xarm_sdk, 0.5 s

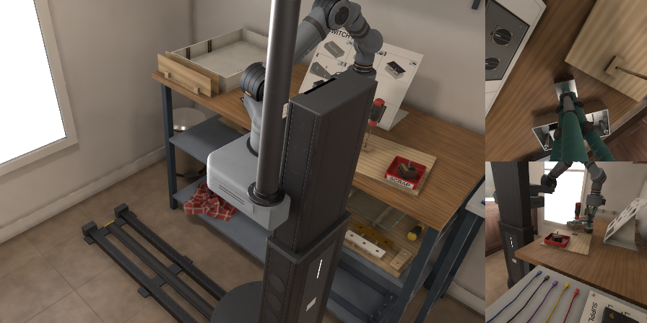R 105 -506 921, 0 -1 -100, -99 13 0, 4. Base. Camera -543 791 1745, 54 -59 -60, -72 -70 5
arm.set_servo_cartesian([104.9, -506.2, 920.7, -179.9, -0.6, -97.7])
arm.set_gripper_position(25)
base.move(0.0, 0.0, 0.0)

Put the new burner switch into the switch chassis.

arm.set_servo_cartesian([126.3, -454.7, 986.9, -180.1, -0.2, -97.3])
arm.set_gripper_position(0)
base.move(0.2, 0.0, 0.0)
